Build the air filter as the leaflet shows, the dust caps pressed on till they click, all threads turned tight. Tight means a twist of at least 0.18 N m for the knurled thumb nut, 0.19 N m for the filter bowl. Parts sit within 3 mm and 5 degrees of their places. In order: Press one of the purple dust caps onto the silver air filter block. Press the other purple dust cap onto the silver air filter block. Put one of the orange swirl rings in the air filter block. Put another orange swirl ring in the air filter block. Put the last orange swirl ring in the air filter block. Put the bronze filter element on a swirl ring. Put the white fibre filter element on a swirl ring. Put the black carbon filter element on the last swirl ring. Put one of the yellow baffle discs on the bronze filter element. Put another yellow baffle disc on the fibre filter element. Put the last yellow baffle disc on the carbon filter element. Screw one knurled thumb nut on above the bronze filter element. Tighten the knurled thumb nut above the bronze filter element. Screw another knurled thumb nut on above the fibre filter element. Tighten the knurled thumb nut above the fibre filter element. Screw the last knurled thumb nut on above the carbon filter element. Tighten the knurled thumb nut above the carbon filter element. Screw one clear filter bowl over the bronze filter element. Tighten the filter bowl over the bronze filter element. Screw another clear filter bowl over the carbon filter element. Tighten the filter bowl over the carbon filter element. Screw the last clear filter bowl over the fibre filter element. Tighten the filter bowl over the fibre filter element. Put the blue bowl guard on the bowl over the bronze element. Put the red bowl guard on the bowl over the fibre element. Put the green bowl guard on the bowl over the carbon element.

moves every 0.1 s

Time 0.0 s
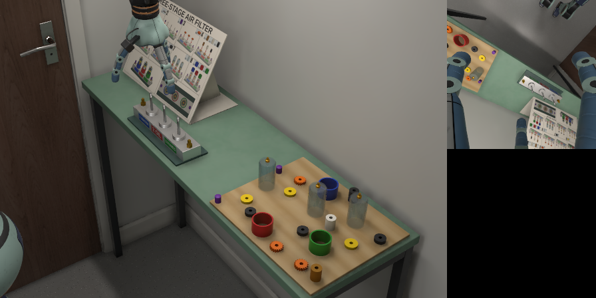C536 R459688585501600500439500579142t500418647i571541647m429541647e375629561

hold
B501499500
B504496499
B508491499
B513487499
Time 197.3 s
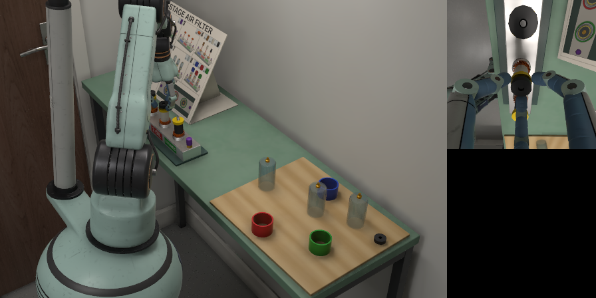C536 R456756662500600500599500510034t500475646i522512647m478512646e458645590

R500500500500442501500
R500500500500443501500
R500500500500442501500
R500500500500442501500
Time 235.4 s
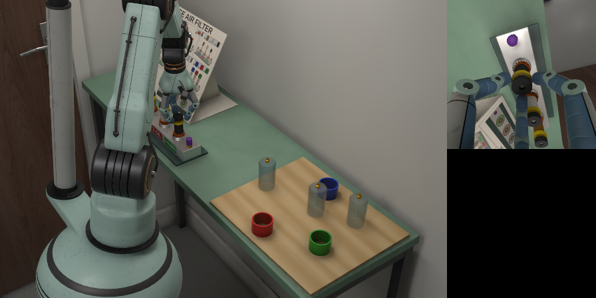C536 R468756646500600500400500509035t500475647i522513647m478513647e462638579

R500500500499441501500
R500500500500442500500
R500500500501443500500
R500500500500442501500
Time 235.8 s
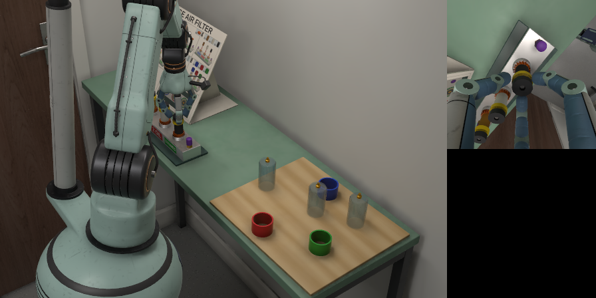C536 R468756646500600500422500438035t500475647i522513647m478513647e462638579

R500500500500445501500
R500500500500465500500
hold
hold
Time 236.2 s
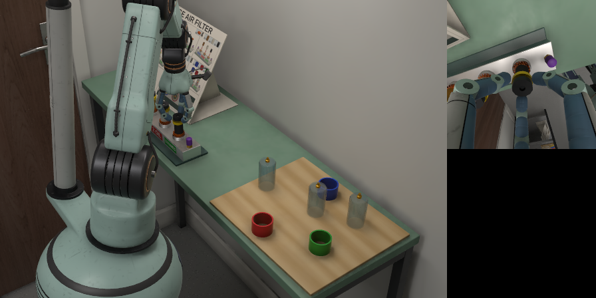C536 R468756646500600500474500404035t500475647i522513647m478513647e462638580

hold
Rt500506500i495497500m504497500
hold
Rt500506500i495497500m504497500
Rt500506500i499499499m504497500
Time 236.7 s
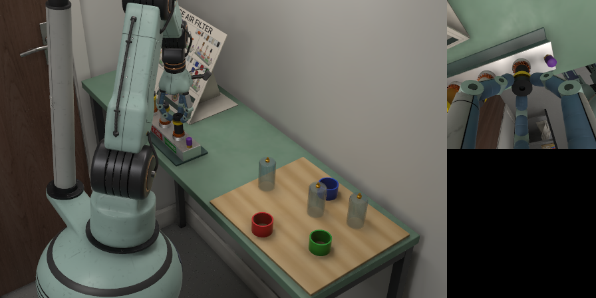C536 R468756646500600500473500404026t500480647i519511648m481511647e462638579

Rt500502499i497498498m502499499
Rt500506497i490494495m508495496
Rt500509495i485491493m513492493
Rm512493494
R500500500500512500500i487493494
R500500500500534500500
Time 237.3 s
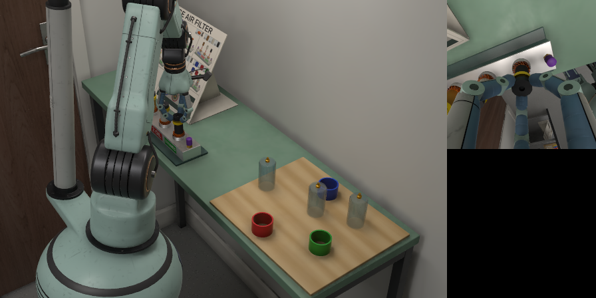C536 R468756646500600500467500406024t500481646i518510647m483511646e462638580

R500500500500550500500
R500500500500556499500t500510496i486493494m512492494
R499500500500556499500t500511495i484492493m513491493
R499500501500555500500t500512495i483491492m515490492
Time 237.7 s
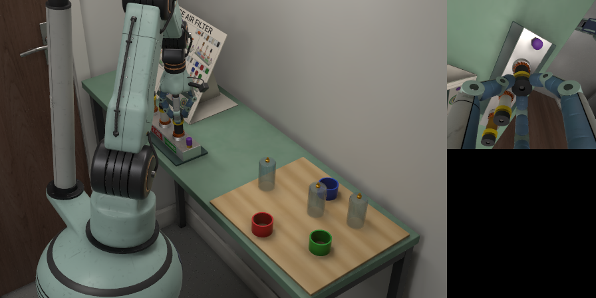C536 R468757646500600500409500458023t500481646i518510647m483511646e462638579

R500500501500555500500t500513494i482491491
R500500501500556499500m515490492
R500500501500556499500
R500500501500556499500
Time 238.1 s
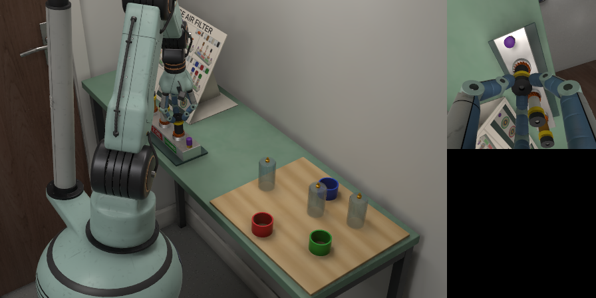C536 R468757646500600500407500538023t500481647i518510647m484510646e462638580

R500500501500556500500
R500500501500557500500
R500500501500555499500
R500500501500555499500
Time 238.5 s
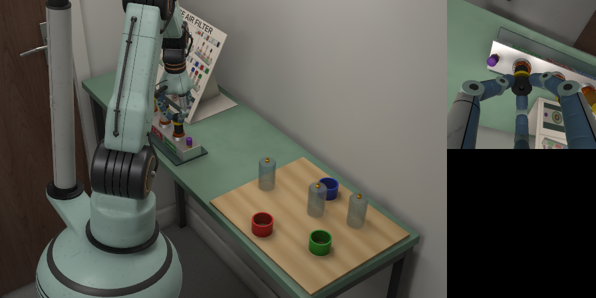C536 R468757646500600499467501594023t500481647i518510647m484510646e462638580

R500500501501555499500
R500500501501555499500
R500500501500555500500
R500500501500556500500
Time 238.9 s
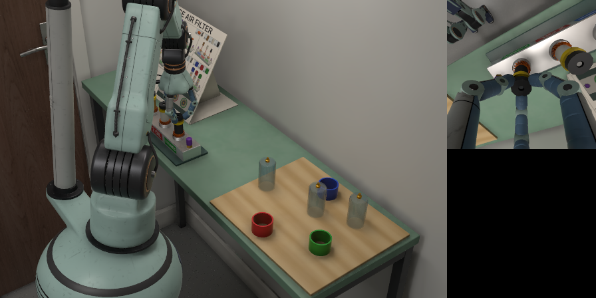C536 R468757646500600500548500588023t500481647i517510647m483510646e462638580

R500500501500555499500
R500500501500556499500
R500500501500556499500
R500500501500556499500
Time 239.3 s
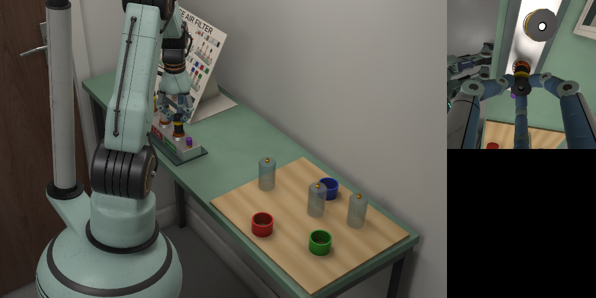C536 R468757646500600500594500534023t500481647i517510647m483510646e462638580

R500500500500555500500
R500500500501556500500
R500500500500557499500
R500500501500555499500
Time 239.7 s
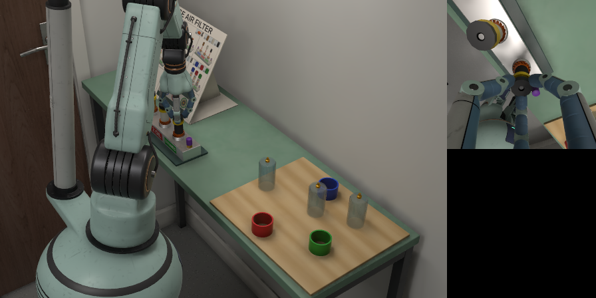C536 R468757646500600500583500444023t500481647i517510647m483510646e462638580

R500500501500556499500
R500500500500555500500
R500500500500543500500i484490492m515489491
R500500500500521500500
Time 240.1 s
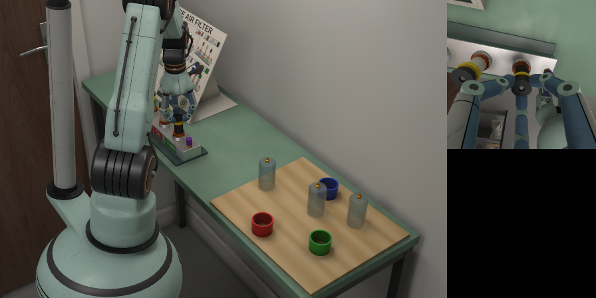C536 R468757646500600500521500402023t500481646i517510647m483510647e462638580

Rt500511495i487491493m513491493
Rt500509496i489493495m510492495
hold
Rt500505498i494497497m505496497
Rt500501500i499500500m501500500
R500500501500494500500t500498500i502501500m498501500
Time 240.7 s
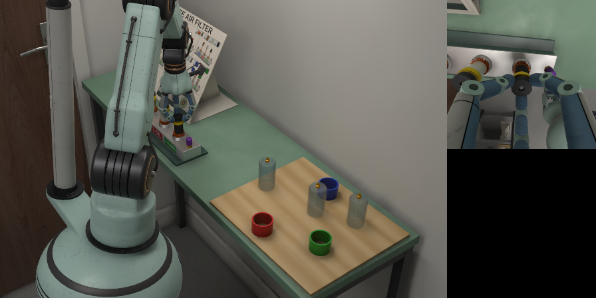C536 R468757646500600500516500401025t500481647i518511647m482511647e462638580

R500500500500485500500t500496500i503502500m497502500
R500500500500471500500t500495500i504502500m497502500
R500500500500456500500
R500500500500447500500i502501500m499501500
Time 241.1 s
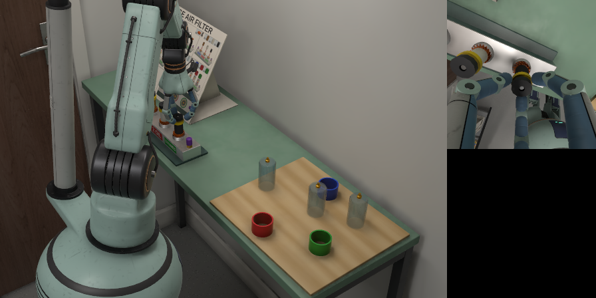C536 R468757646500600500555500417033t500476647i522513647m479512647e462638580

R500500500500443501500
R500500500500443501500
R500500500500442501500
R500500500500443500500
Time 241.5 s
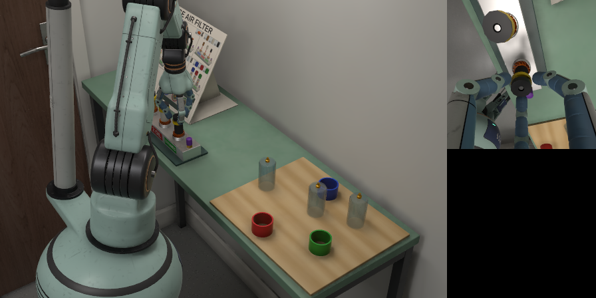C536 R468757646500600500599500488035t500475647i522513647m478513647e462638580

R500500500500443500500
R500500500500443501500
R500500500500443501500
R500500500500444501500
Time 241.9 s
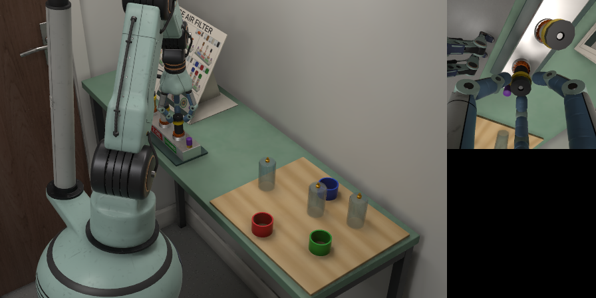C536 R468757646500600500574500567035t500475647i522513647m478513647e462638579

R500500500500443500500
R500500500500443500500
R500500500500444501500
R500500500500444501500
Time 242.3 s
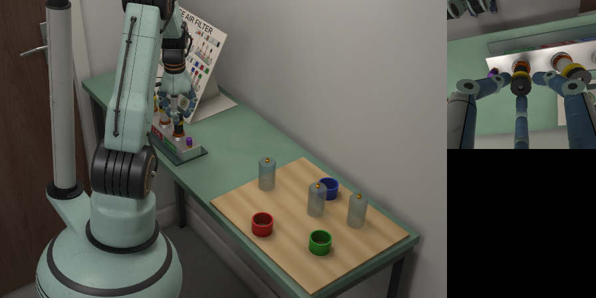C536 R468757646500600500499500600035t500475647i522513647m478513647e462638579

R500500500500442500500
R500500500500442500500
R500500500500442500500
R500500500500455500500
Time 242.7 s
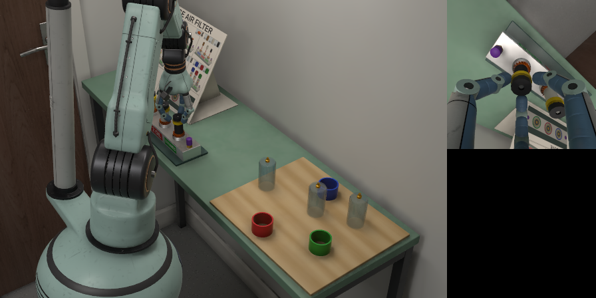C536 R468757646500600500423500564035t500475647i522513647m478513647e462638579

R500500500500479500500
hold
hold
Rt500506500i495497500m505497500
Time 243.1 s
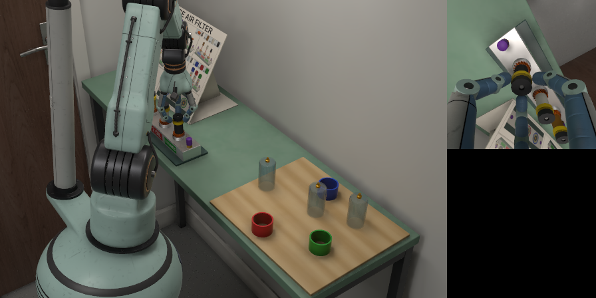C536 R468757646500600500413500548034t500475647i522513647m478513647e462638579

hold
Rt500506500i495496500m505497500
Rt500501499i498499499m505497499
Rt500503499i497498499m502499499
Rt500509496i489493494m510494495
Rt500516493i481489490m516490491
Rt500515494i483490491
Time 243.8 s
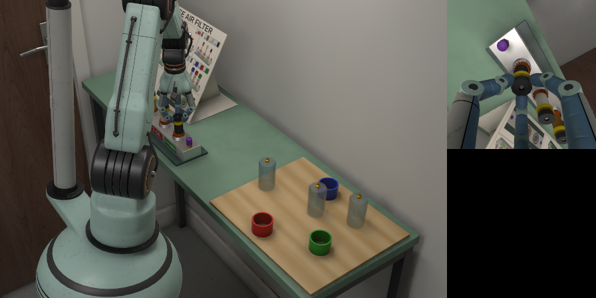C536 R468757646500600500413500549024t500480647i518511647m484510646e462638579

R500500501500503500500t500514494m515491492
R500500501500522500500
R500500500500543500500
R500500500500553500500t500515493i481489490m516489491
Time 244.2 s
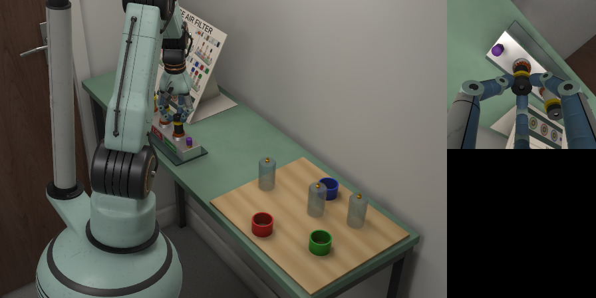C536 R468757646500600500433500575023t500481647i518510647m485510646e462638580

R500500500500553499500t500517492i479488488m518488489
R500500500500554499500t500519491i477487487m520486487
R499500501500554500500
R500500501500555500500
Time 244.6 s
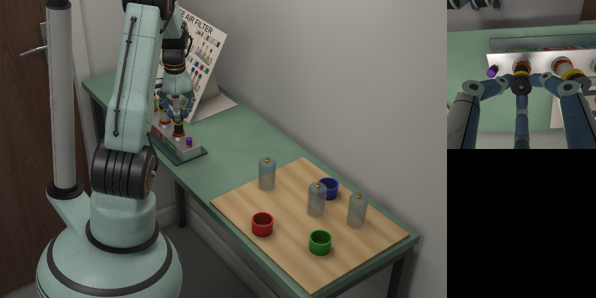C536 R468757646500600500508500600022t500481647i517510647m484510646e462638580

R500500500500554500500i478488487
R499500500500555499500
R499500501500554499500
R500500501500555499500
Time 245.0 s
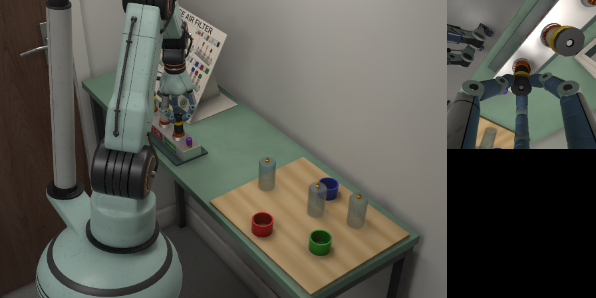C536 R468757646500600500571500571022t500481647i517510647m484510646e462638580

R500500501501555500500
R499500501501555499500
R500499501500555499500t500518491m518484487
R500499502500554500500
